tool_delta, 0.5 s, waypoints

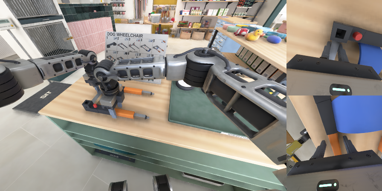R -125 375 293, 0 100 0, 21 0 98, 56. L -251 388 443, 0 100 0, 98 0 -21, 23. Base. Head -7 43. Camera 404, 0 69 73, 100 0 0

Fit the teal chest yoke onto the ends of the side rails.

R447514447500501500500 L499500501499499500477 B500500500
